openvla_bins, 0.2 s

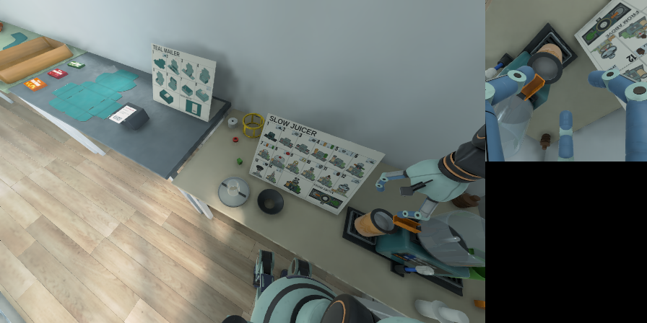R 431 97 452, 3 53 85, 18 -84 52, 68, tips 0 -49 146, 32 19 147, -34 20 147. Base. Camera 1462, 0 -53 -85

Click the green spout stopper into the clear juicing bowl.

103 120 143 130 134 136 98 128 135 128 128 128 128 128 128 128 128 128 128
